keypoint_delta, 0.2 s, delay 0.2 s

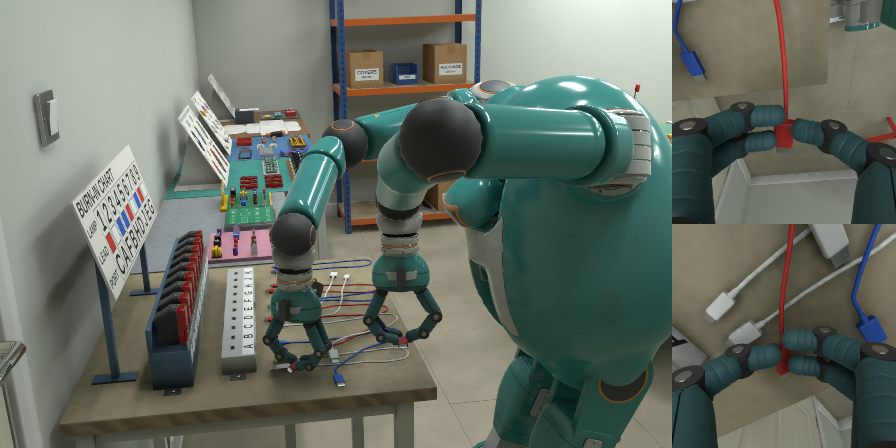R -88 571 1067, -2 100 -3, 90 1 -43, 2, tips 0 -11 128, 12 7 130, -12 10 130. L 87 505 1012, 0 99 -12, 100 -1 -5, 7, tips 0 14 129, 12 -7 130, -12 -13 130. Base. Camera 587, -1 29 96, 100 4 0

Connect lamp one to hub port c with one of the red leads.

R467477534507501503493500498t500512493i500488493m500488493 L500500500493501500507501500t500489494i500508496m500509496 B500500500
